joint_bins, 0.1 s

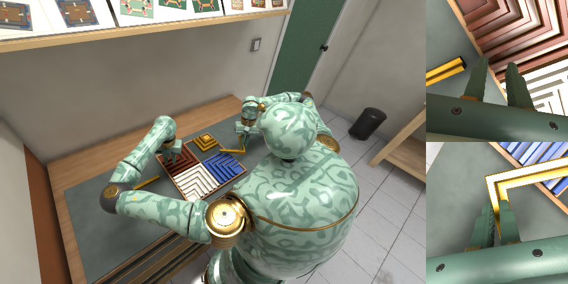R joints 107 47 -89 124 -107 105 81, 385 -152 88, -17 12 -98, 60 80 -1, 9. L joints 98 45 -78 107 132 -123 67, 495 204 87, 0 -1 -100, -61 -79 0, 24. Torso joints 243. Base. Camera -29 414 773, 53 -46 -71, -60 -80 7

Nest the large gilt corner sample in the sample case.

125 114 131 117 123 125 159 0 117 139 141 127 129 120 94 55 128 128 128 128
